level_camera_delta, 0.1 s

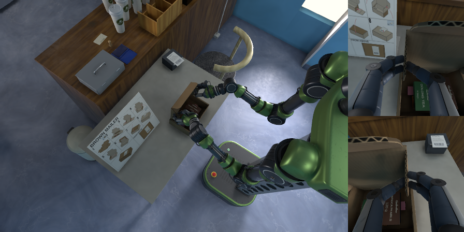R 183 1208 692, -67 59 45, 56 0 83, 0, tips 0 -6 141, 12 11 145, -12 10 145. L 62 1208 514, -66 59 47, 58 0 81, 0, tips 0 5 141, 12 -11 145, -12 -10 145. Base. Camera 2170, 3 92 39, 100 -4 0

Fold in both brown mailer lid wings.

R500500499500500500500t500508496i500489496m500490496 L501500501500500500500t500492497i500511496m500510496 B500500500
